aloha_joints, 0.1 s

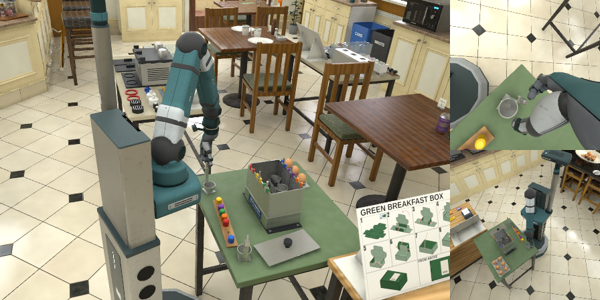R joints -34 25 129 26 -44, 343 174 136, -13 -59 -80, 17 78 -60, 49, tips 15 34 124, 23 75 97, 4 120 123. Torso joints 677. Base. Camera -440 -996 1033, 51 69 -51, 82 -57 5
[-0.588, 0.436, 2.248, 0.460, -0.768, 0.51, 0.015, 0.034, 0.124, 0.023, 0.075, 0.097, 0.004, 0.120, 0.123, 0.677, 0.000, 0.000, 0.000]

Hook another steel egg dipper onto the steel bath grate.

[-0.588, 0.500, 2.245, 0.397, -0.768, 0.51, 0.015, 0.034, 0.124, 0.023, 0.075, 0.097, 0.004, 0.120, 0.123, 0.677, 0.000, 0.000, 0.000]
